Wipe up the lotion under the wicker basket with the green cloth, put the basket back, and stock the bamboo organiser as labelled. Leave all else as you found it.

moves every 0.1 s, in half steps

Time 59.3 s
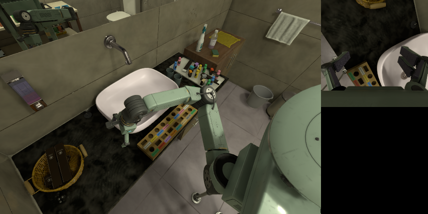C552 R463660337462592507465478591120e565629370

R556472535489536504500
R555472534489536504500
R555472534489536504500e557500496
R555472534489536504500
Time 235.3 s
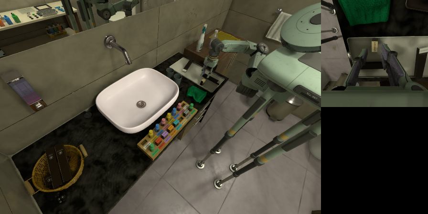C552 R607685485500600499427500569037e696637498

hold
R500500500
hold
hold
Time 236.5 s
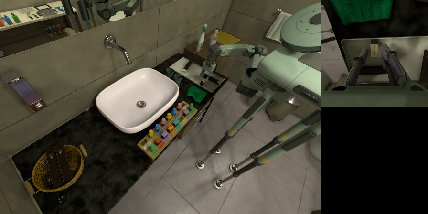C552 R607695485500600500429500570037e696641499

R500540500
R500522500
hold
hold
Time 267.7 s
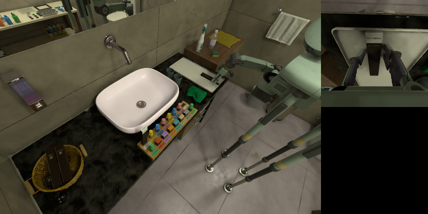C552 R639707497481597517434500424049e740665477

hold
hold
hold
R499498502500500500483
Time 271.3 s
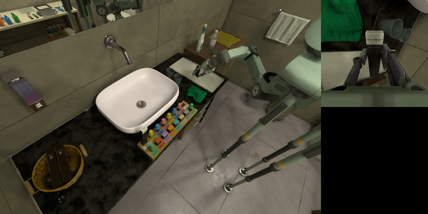C552 R584676474459585534425447540036e684644501

R471486467485524526500
R472484465486526525500
R472484465486526525500
R474484466488524525500
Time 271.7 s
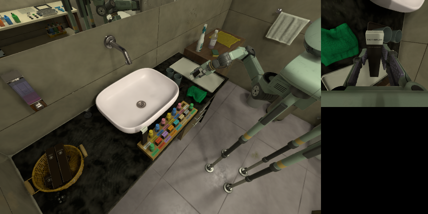C552 R578673466450579534446440559036e677645501

R476484462487524527500
R477484460485524526500
R475482460485526526500
R475482460486526525500
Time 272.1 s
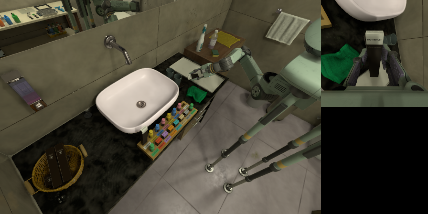C552 R573669458441572536470439573036e668645501

R476482456488524525500
R479484455488524525500
R479484455485526526500e449456481
R478482457486526525500e457424473
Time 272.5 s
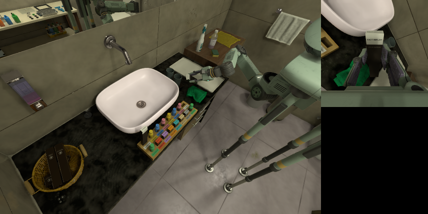C552 R568666449436564541496443582036e656640498

R479482455486524525500e453432469
R479484455485524526500
R481488460485524526500
R482488463486524525500e444462463
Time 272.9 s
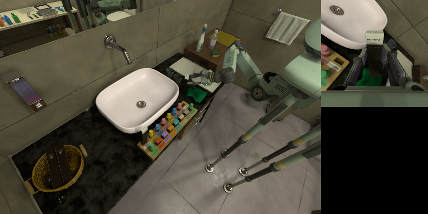C552 R564662440433557547518452586036e644631492

R482488463485526526500e447452458
R485490466486526525500
R486496469486524525500
R485496471488524525500e444490459
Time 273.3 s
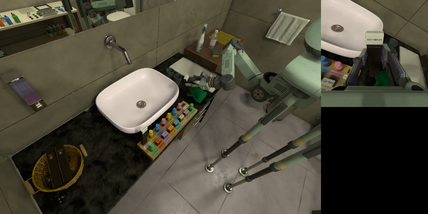C552 R560660432432549555545469584036e632625483

R487496472488526525500e450472450
R489498473487524523500e456476453
R487502472488522521500e452492456
R482520463491512514500e451500453
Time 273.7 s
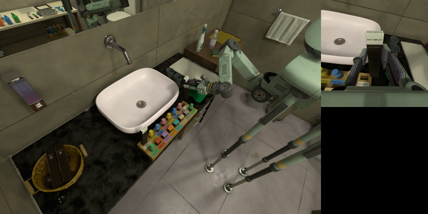C552 R557660426435543563564486576036e622621473

R479536455497504505500e450502450
R487542467e463508465
R494540484
R499524497
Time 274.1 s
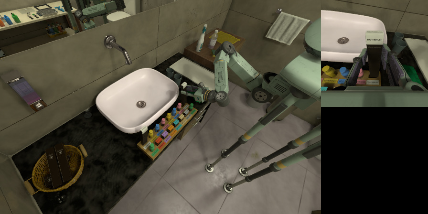C552 R554668419435541564566488575036e614622466

hold
hold
hold
hold
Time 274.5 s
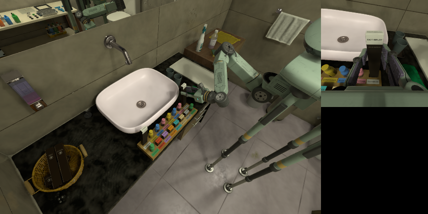C552 R554669419435542564565488575036e614623466

hold
hold
R500508500
R497514501
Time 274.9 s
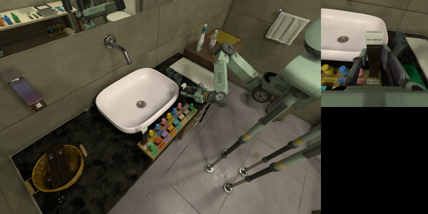C552 R554670419435542564565488575036e613623466

R491512500
R487506500
R489504499
R496506498499500502500
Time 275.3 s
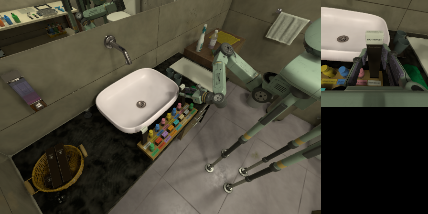C552 R552672419435542564565488575036e613624465

R508506497500500509500
R518506495502498514500e499488493
R525508494502500519500e499468479
R529508496504502520500e498454466
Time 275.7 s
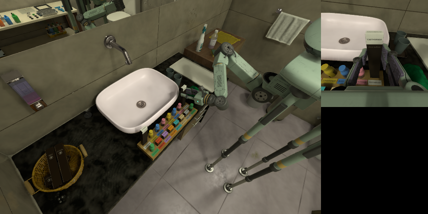C552 R555673418431535564566493575036e612622463

R529512496504500520500e495454458
R523512498501500516500e495462463
R513514500e495480473
R504516500e493496486
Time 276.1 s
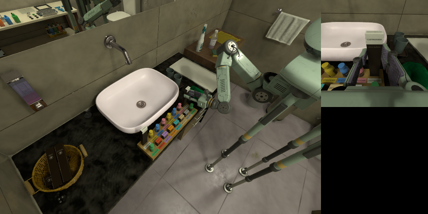C552 R560675418428525564566500575036e611614456

hold
R500504500
hold
hold
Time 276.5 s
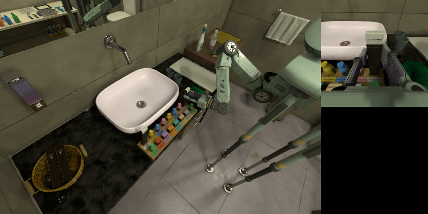C552 R560677418428525564566500575036e610614455

R500500500500500500513
hold
hold
hold
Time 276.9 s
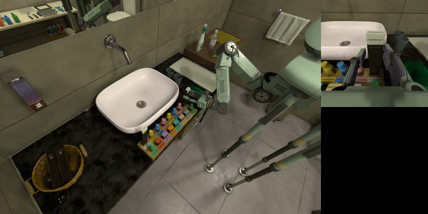C552 R560677418428525564566500575049e610614455

hold
hold
hold
hold
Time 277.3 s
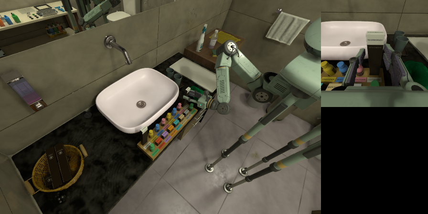C552 R560677418428525564566500575049e610614455

hold
hold
hold
R501492498495500496500
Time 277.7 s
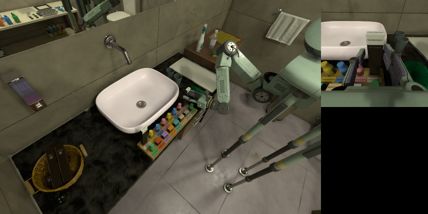C552 R560677418428525564566500575049e610614455

R504480495492500489500
R510462493484502482500
R511448490478502476500
R512442488475500473500e541508554
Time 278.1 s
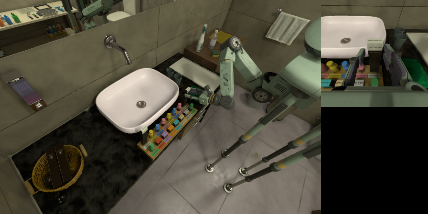C552 R562670416433541561567500574049e618610461

R514442489475498473500e531526556
R513456500483492475500e531522547
R514474507493486477500
R514488513502478481500
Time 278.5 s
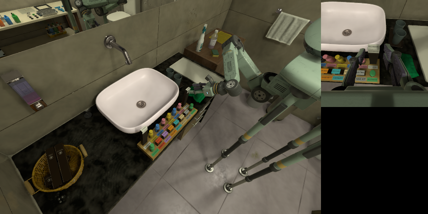C552 R565661415439559552564498577049e625614471

R513498515509470485500
R514504518512466484500
R513506519512466484500
R514506522514468484500
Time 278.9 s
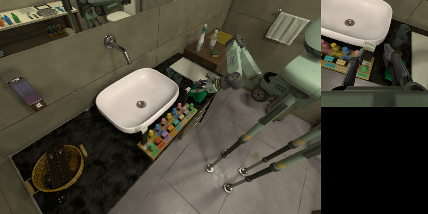C552 R568660419436565541541484590049e634617480

R514506522514468484500
R515506520512468484500
R515506520512466484500
R515506520512466484500
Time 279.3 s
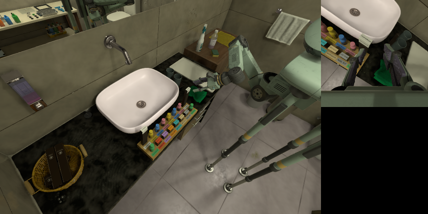C552 R571661424435569532516471594049e645621488

R516506518512466484500
R513508519512466484500
R513508519512468484500
R514508518512468484500
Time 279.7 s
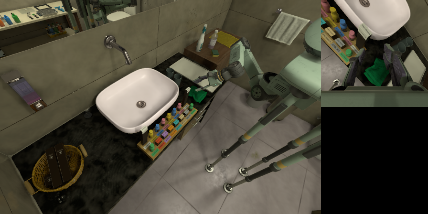C552 R574663428437575522488462592049e654627494

R513506515512466484500
R513508515514466484500
R511508514514468484500
R509510513512468484500
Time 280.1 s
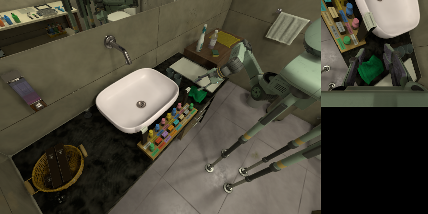C552 R577665431442580515462457582049e661631497

R508510511512466484500e522506506
R508510511511466485500
R507510508512466488500
R507512508511464492500
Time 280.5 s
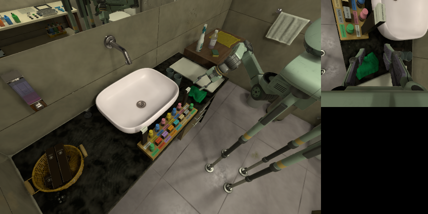C552 R579667433448585508438456565049e665634498

R506512507508462497500
R505512504507462499500
R505514503508462502500
R503516499508462502500
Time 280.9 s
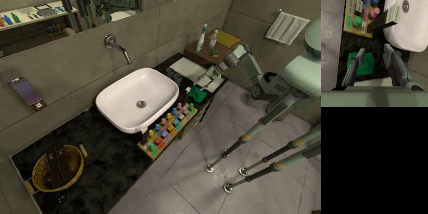C552 R580669434448585499423453542049e669642500

R501516498506462501500
R499516497507462499500
R498518495509462500500
R497518492508464502500
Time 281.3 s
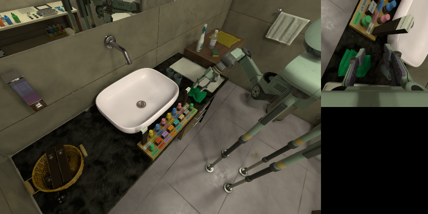C552 R580673434449585490415452519049e671649501

R497518492506462501500
R498518495507462499500
R499518493507462499500
R497516492508462502500
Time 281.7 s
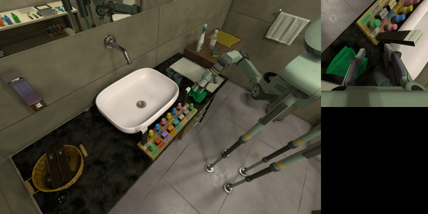C552 R579677432454586479414451489049e670655502

R497518492508462502500
R497520492506462501500e486532498
R496524494505462503500
R494530493506462505500
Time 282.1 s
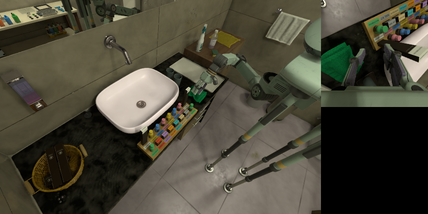C552 R579681430460587471421451463049e668662501

R494536489505462509500
R493538488502464510500
R493538490502466510500
R495528496501474507500
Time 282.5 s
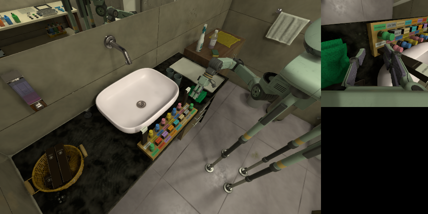C552 R577689428463585463438448442049e668671500

R497520496503482504500
hold
R500502500500498500500
R500500500
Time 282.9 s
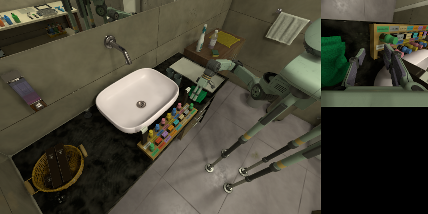C552 R577692427465585461444447436049e667673500

hold
hold
hold
hold
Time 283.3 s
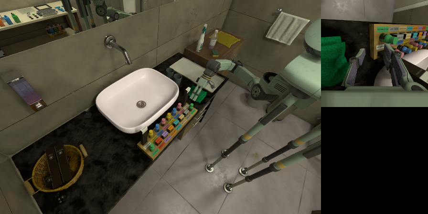C552 R577692427465585460444447437049e667673500

hold
R500512500500500500460
R498524499500500500460
R498532499500500500460
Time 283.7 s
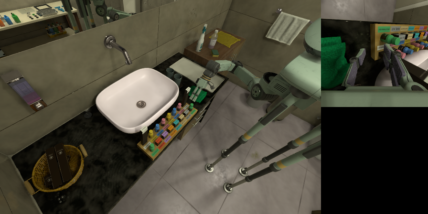C552 R577694427465585460444447437046e668675500

R498536499500500500460
R499538497500500500462
R497538496
R496536498
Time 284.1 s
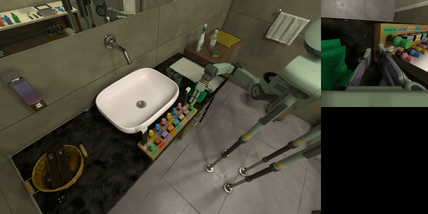C552 R576702427465585460444447437012e669679499

R496536498
R493526492
R489516486
R486508482
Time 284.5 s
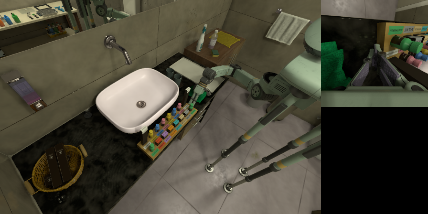C552 R575708425465585460444447437000e668682498

R482502481
R476498476
R468498465
R459498455e438500486
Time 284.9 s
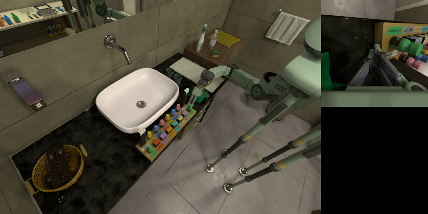C552 R570709420465585461443447436000e661681497

R452500447
R451500444
R450500441
R450500441
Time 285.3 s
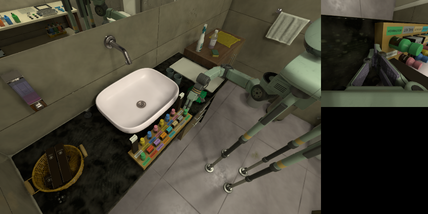C552 R560709409465585461443448436000e645679493

R449500443
R451500444
R451500444
R451500444
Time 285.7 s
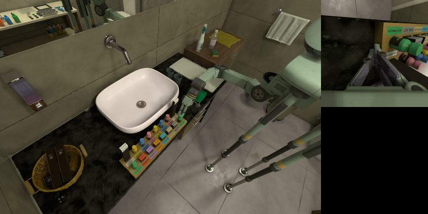C552 R550709398465585461443448436000e631677486

R449500443499500502500e440498459
R447500442e440500454
R449500443
R449500443
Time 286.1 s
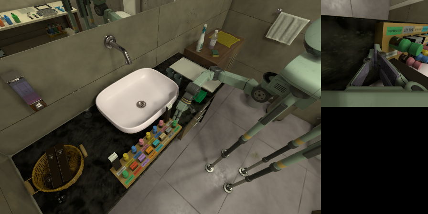C552 R540709386465585461443448436000e619676477

R451500444
R451500444
R449500443
R447500442
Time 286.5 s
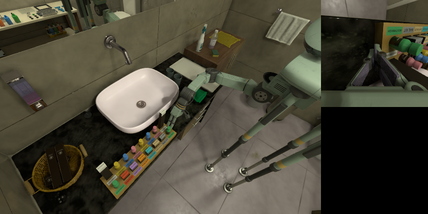C552 R530709375465585461443448436000e608673467

R447500442
R449500443
R451500444
R450500441
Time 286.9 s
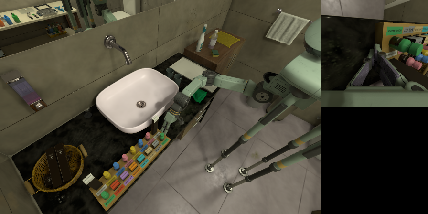C552 R519709364465585461443448436000e600671455

R450500441
R451500444
R450500446e473498430
R449500443
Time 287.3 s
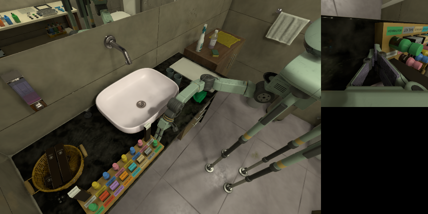C552 R509709352465585461443448436000e593669440

R450500441
R452500442
R453500445
R459500455
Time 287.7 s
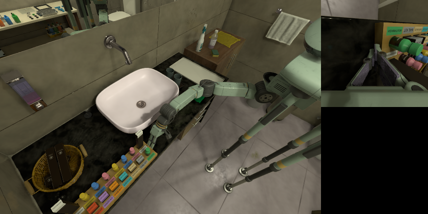C552 R499709341466585461443448436000e589666423

R467500462
R474500470
R479500475
hold
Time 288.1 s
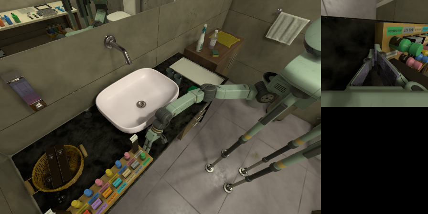C552 R493709335465585461443448436000e588664412

R494500493
hold
hold
R507490508
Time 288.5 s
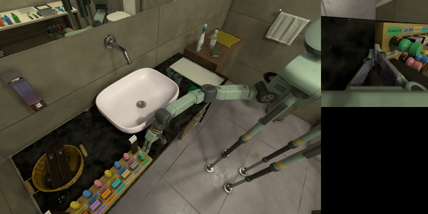C552 R493709334465585461443447436000e588664411

R516482518
R521478525
R519480525
R511488514
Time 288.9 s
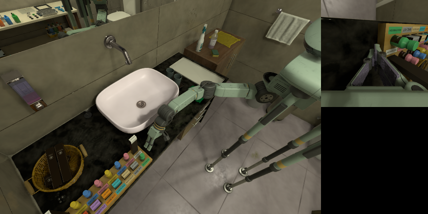C552 R497704338464585461444447437000e588663420

hold
R503500499
hold
hold
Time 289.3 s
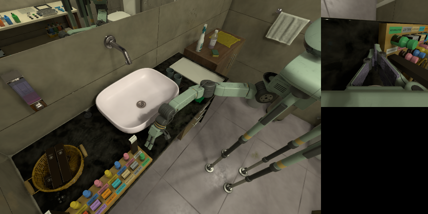C552 R497704339465585460444447437000e588663421

R508490506503500499540
R518480513504500495540
R528470520507500494540
R534466522508500493540
